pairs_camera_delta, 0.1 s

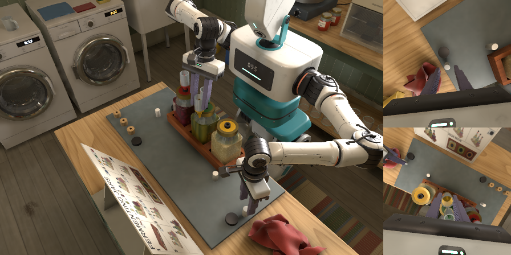R 26 -83 1019, -7 78 62, -81 -41 42, 34. L 177 243 954, 4 69 72, -29 -68 67, 45. Base. Camera 1824, -3 -69 -72

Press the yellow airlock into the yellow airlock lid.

R: position x=+55 y=+5 z=-34 rotation rx=-0.6 ry=-2.3 rz=-2.6 grip=-33 | L: position x=+0 y=+0 z=+0 | base forward=+0 left=+0 turn_left=+0.0
